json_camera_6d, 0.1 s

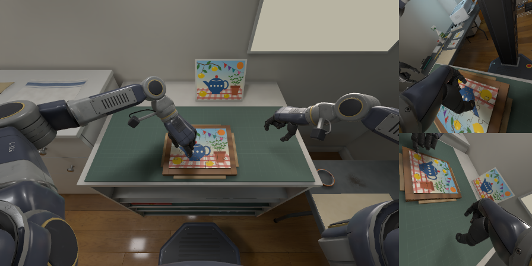R 280 0 588, -2 57 82, -71 -59 39, 32, tips 15 14 125, 15 79 125, 7 43 74, -10 40 66, -22 39 59. L -61 62 584, 2 60 80, -75 -52 41, 32, tips 15 -14 124, 15 -79 126, 6 -43 74, -10 -41 65, -22 -39 60. Base. Head 0 54. Camera 606, 0 -59 -81
{"right": {"position": [0.280, 0.000, 0.588], "rotation": [-0.704, 0.574, -0.418, -0.710, -0.587, 0.388], "gripper": 0.032, "thumb": [0.015, 0.014, 0.125], "index": [0.015, 0.079, 0.125], "middle": [0.007, 0.043, 0.074], "ring": [-0.010, 0.040, 0.066], "little": [-0.022, 0.039, 0.059]}, "left": {"position": [-0.061, 0.062, 0.584], "rotation": [-0.658, 0.610, -0.441, -0.752, -0.518, 0.407], "gripper": 0.032, "thumb": [0.015, -0.014, 0.124], "index": [0.015, -0.079, 0.126], "middle": [0.006, -0.043, 0.074], "ring": [-0.010, -0.041, 0.065], "little": [-0.022, -0.039, 0.060]}, "base": [0.000, 0.000, 0.000], "head": [-0.002, 0.943]}

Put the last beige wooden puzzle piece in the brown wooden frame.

{"right": {"position": [0.280, 0.000, 0.589], "rotation": [-0.704, 0.575, -0.418, -0.710, -0.587, 0.389], "gripper": 0.032, "thumb": [0.015, 0.014, 0.125], "index": [0.015, 0.079, 0.125], "middle": [0.007, 0.043, 0.073], "ring": [-0.010, 0.040, 0.066], "little": [-0.021, 0.039, 0.059]}, "left": {"position": [-0.119, 0.050, 0.580], "rotation": [-0.386, 0.747, -0.541, -0.922, -0.296, 0.248], "gripper": 0.032, "thumb": [0.015, -0.014, 0.124], "index": [0.015, -0.079, 0.126], "middle": [0.006, -0.043, 0.074], "ring": [-0.010, -0.041, 0.065], "little": [-0.021, -0.039, 0.059]}, "base": [0.000, 0.000, 0.000], "head": [-0.002, 0.942]}
